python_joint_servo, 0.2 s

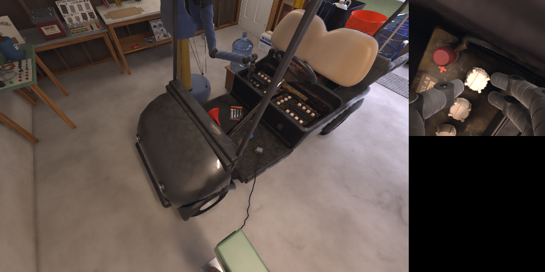R joints 10 -1 63 98 -39 -105 -50, 461 -672 533, 0 0 -100, 90 44 0, 36, tips 0 -30 177, 15 29 178, -15 28 178. Torso joints 671. Base. Camera -934 -1977 1822, 29 51 -81, 87 -50 0
arm.servo_j([0.176, -0.023, 1.095, 1.717, -0.684, -1.829, -0.877])
arm.gripper.move(0.036)
arm.move_thumb(0.000, -0.030, 0.177)
arm.move_index(0.015, 0.029, 0.178)
arm.move_middle(-0.015, 0.028, 0.178)
torso.move(0.671)
base.move(0.000, 0.000, 0.000)

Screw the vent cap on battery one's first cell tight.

arm.servo_j([0.198, -0.029, 1.122, 1.710, -0.768, -1.841, -1.054])
arm.move_thumb(0.000, -0.031, 0.176)
